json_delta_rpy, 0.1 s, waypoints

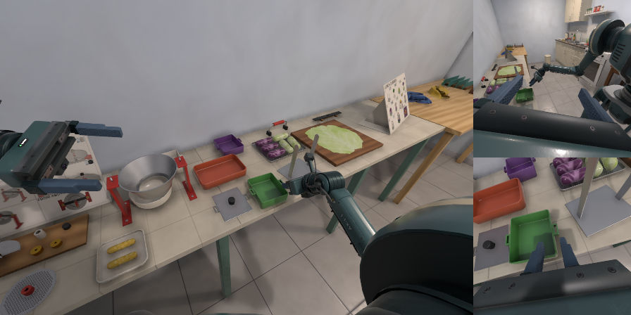R 490 -438 91, 71 -3 -70, -4 -100 0, 31. L 451 60 418, -30 -94 -15, -92 33 -22, 110. Base. Head -25 38. Camera 107 -37 626, 71 -33 -62, -42 -91 0

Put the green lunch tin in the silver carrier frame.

{"right": {"position": {"x": 0.1, "y": 0.6, "z": -0.4}, "rotation": {"roll": 0.3, "pitch": -0.3, "yaw": 0.1}}, "left": {"position": {"x": 0.3, "y": -0.1, "z": -0.4}}}
